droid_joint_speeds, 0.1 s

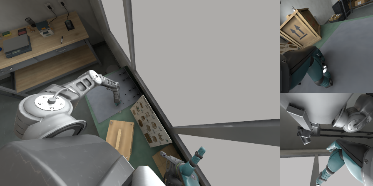R joints -37 16 -17 137 4 75 -5, 254 -161 706, 67 20 72, -68 -23 70, 96, tips 15 -12 123, 21 106 124, 4 106 125, -13 107 122. L joints 35 41 -116 40 -31 54 15, 229 416 4, 0 -2 -100, 63 78 -1, 26, tips 16 -18 107, 16 -75 107, 6 -43 74, -10 -41 66. Torso joints 674. Base. Head 45 69. Camera 200 39 1012, 26 26 -93, 71 -71 0

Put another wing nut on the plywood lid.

[0.00, 0.00, 0.00, 0.00, 0.00, 0.00, 0.00, 0.00, 0.000, 0.000, 0.000, 0.000, 0.000, 0.000, 0.000, 0.000, 0.000, 0.000, 0.000, 0.000, 0.00, 0.00, 0.00, 0.00, 0.00, 0.00, 0.00, 0.78, 0.011, -0.052, -0.001, 0.014, 0.051, 0.010, 0.000, 0.000, 0.000, 0.000, 0.000, 0.000, 0.000, 0.000, 0.000, 0.00, 0.00, 0.00]
